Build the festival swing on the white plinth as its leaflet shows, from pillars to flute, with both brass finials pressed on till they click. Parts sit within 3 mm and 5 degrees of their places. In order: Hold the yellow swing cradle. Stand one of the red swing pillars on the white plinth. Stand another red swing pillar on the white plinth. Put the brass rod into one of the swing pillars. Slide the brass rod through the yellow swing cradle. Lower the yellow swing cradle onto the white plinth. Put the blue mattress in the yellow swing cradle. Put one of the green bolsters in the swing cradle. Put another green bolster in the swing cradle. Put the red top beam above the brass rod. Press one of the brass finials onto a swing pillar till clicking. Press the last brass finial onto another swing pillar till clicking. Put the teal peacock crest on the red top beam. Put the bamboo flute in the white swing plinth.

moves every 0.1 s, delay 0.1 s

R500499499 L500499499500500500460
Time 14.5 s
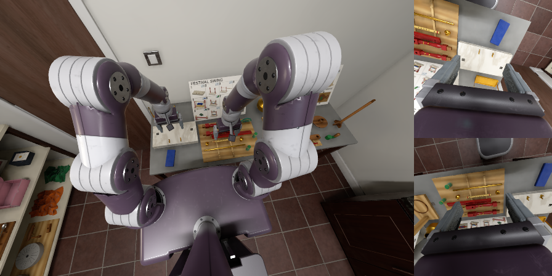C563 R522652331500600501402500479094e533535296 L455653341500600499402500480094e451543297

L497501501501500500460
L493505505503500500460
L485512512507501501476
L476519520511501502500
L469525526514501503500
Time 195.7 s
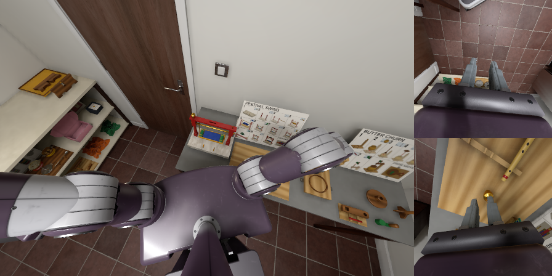C563 R611726298506600502466500594021e596601292 L380644244500600500461500408030e423534250

Re495501498
R500500501e496501499 L499501501e500499500
Re496501499 L499501502
hold
hold
L500500500
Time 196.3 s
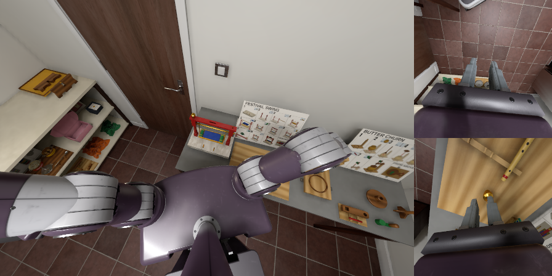C563 R611726298506600502466500594021e595601292 L379645244500600500461500408030e423534250

hold
R500500503
R501501507
R501505509
R501511508
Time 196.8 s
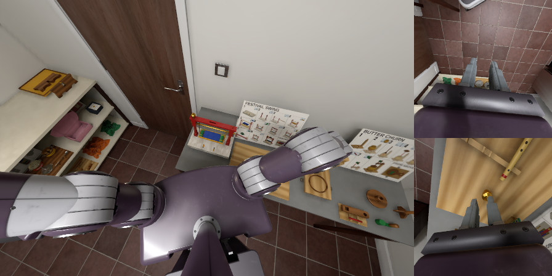C563 R611727300506600502466500594021e597602294 L380645244500600500461500408030e423534250

R500514505
R500513503
R500508501
R500503500
hold
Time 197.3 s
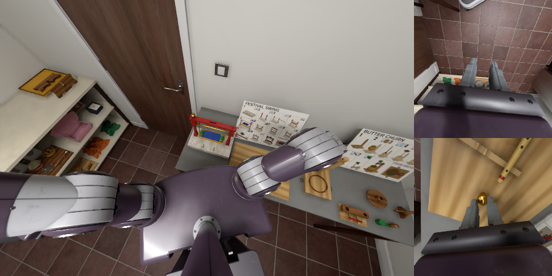C563 R611733301506600502466500594021e598607296 L380645244500600500461500408030e422534250

hold
hold
R500501500
R500502500
hold
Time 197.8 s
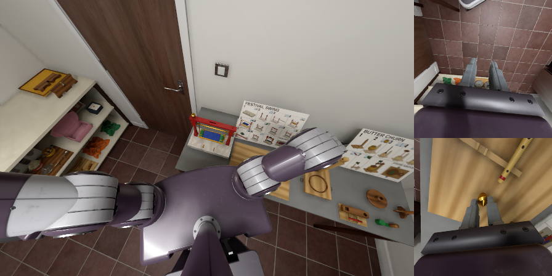C563 R611733301506600502466500594021e598608296 L380645244500600500461500408030e423534250

hold
hold
R499500500500500500479
hold
hold
hold
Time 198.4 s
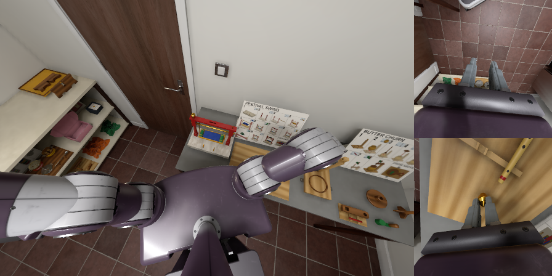C563 R611733301506600502466500594015e598608296 L380645244500600500461500408030e423534250

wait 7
Re494501497
Re492502496
Re492502497
Re493501498
R500498500e494499498
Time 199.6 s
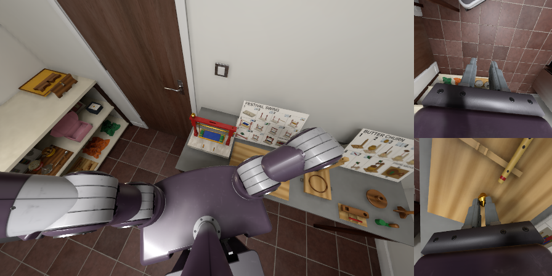C563 R611733301506600502466500594015e597608295 L380645244500600500461500408030e423534250

R500492500e492494498
R499484501e495485499 Le498499500
R496474503500500500500e497476501 Le499500500
R492469506501500502500e494470502 Le501502500
R486467511502500504500e490470502 Le501502500
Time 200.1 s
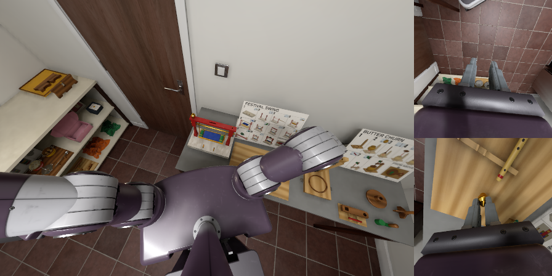C563 R610726302507600503466500594015e594599295 L380645244500600500461500408030e422534250

R480469516504500506500e486471503 Le501502500
R473467521505500508500e482471503 Le501502500
R469464524506500510500e480470503 Le501502500
R467462525506500510500e479469503 Le502501500
R467462526506500510500
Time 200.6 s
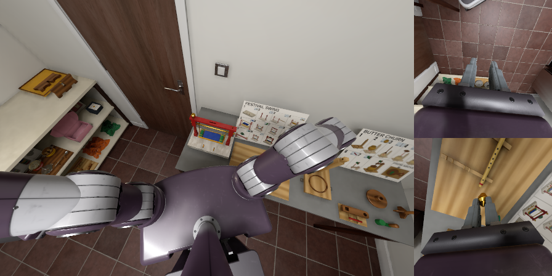C563 R599710310496600509467490594015e586586296 L380645244500600500461500408030e423535250

R467462527506500510500 Le498497500
R466462527505500510500
R466462527504499508500
R466464527503499506500
R466465528
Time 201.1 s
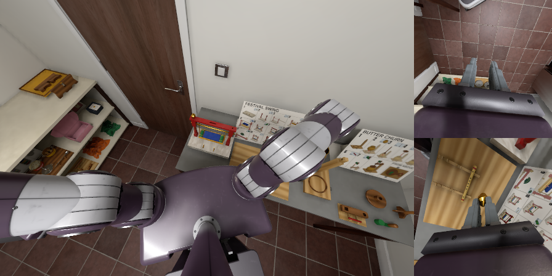C563 R580689325481596518469477592015e572568299 L380646244500600500461500408030e423535250

R466467527
R465468527500500499500
R465469528498500497500
R465471529496500495500
R466473529495500493500
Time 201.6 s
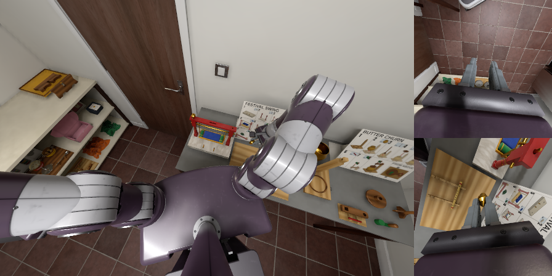C563 R562673339483597516469479593015e557553305 L380646244500600500461500408030e423535250

R465474529494500491500
R465475529493499490500
R467478527493499490500e470491510
R472484523494500491500e475501507 Le501501500
R479499517496500493500e481508513
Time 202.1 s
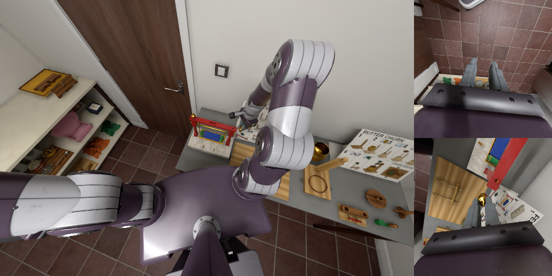C563 R546661351498600506466494594015e544545312 L380645244500600500461500408030e423535249

R486512511498500496500e487512519
R494517506499500498500e494513516
R499514502e498509510
Re500505505
R501502499
